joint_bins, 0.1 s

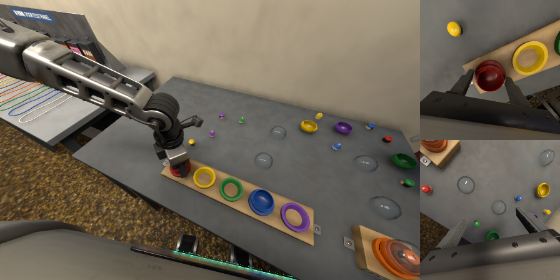R joints 70 86 -64 79 -73 93 -137, 389 -506 143, 8 33 -94, 74 61 27, 110. L joints 109 40 -127 129 -94 62 33, 319 149 39, 0 0 -100, -79 -61 0, 70. Torso joints 415. Base. Head 10 51. Camera 115 13 433, 62 11 -77, 18 -98 0

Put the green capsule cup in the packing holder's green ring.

157 123 93 125 126 124 130 255 127 127 127 127 126 127 128 161 130 128 128 128 128 128
